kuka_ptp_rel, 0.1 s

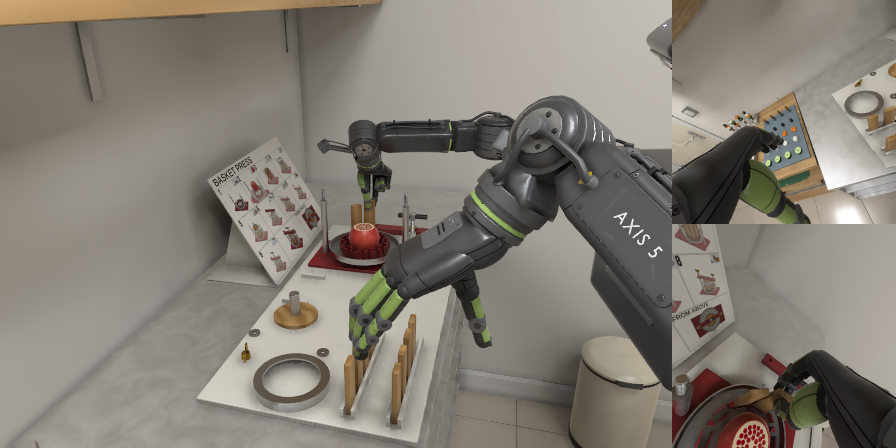R joints 93 62 -92 69 56 -102 104, 493 -583 147, -1 1 -100, -20 -98 -1, 5, tips 14 36 124, 23 56 125, 6 56 125, -10 43 56, -22 42 51. L joints 111 65 -73 124 86 -96 59, 405 247 318, 0 -1 -100, -100 -1 0, 96, tips 15 12 123, 21 -106 124, 4 -106 125, -13 -107 122, -28 -104 102. Torso joints 431. Base. Camera 436 693 626, 10 -92 -39, -99 -10 -4

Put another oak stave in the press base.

R: PTP_REL {A1 -0.57, A2 0.01, A3 -0.01, A4 0.01, A5 0.00, A6 0.48, A7 0.34}
R: GRIP(0.0)
